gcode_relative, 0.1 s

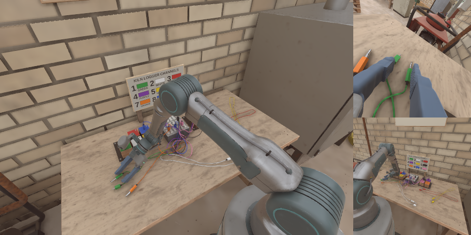R 590 338 36, -6 86 -50, 96 18 20, 42. Base. Camera 45 324 760, 66 -40 -64, -54 -84 -3

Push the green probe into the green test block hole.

G91 G1 X-0.2 Y-0.2 Z3.3 A0.0 B0.0 C0.0 S45.0
